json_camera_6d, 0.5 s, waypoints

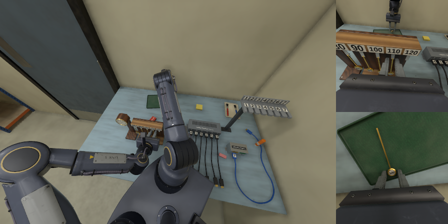R -16 -151 1019, 0 58 81, -98 -17 12, 31. L -86 121 663, 16 -41 90, 98 14 -11, 16. Base. Head -53 53. Camera 740, 0 -60 -80
{"right": {"position": [-0.016, -0.151, 1.019], "rotation": [-0.203, 0.794, -0.573, -0.979, -0.166, 0.117], "gripper": 0.031}, "left": {"position": [-0.086, 0.121, 0.663], "rotation": [0.084, -0.901, -0.425, 0.984, 0.142, -0.106], "gripper": 0.016}, "base": [0.000, 0.000, 0.000], "head": [-0.917, 0.924]}

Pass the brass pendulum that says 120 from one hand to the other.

{"right": {"position": [-0.016, -0.150, 1.020], "rotation": [-0.202, 0.794, -0.573, -0.979, -0.165, 0.117], "gripper": 0.000}, "left": {"position": [-0.087, 0.121, 0.663], "rotation": [0.083, -0.901, -0.426, 0.985, 0.140, -0.104], "gripper": 0.016}, "base": [0.000, 0.000, 0.000], "head": [-0.915, 0.923]}
